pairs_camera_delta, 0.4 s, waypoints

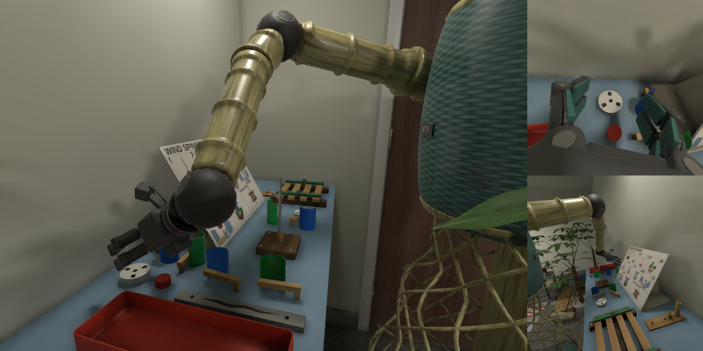R -239 138 507, -68 46 58, 57 -18 80, 86. Base. Camera 344, 0 -97 -23

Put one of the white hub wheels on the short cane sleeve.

position x=-5 y=+10 z=-1 rotation rx=-0.5 ry=-3.4 rz=-0.8 | base forward=+0 left=+0 turn_left=+0.0
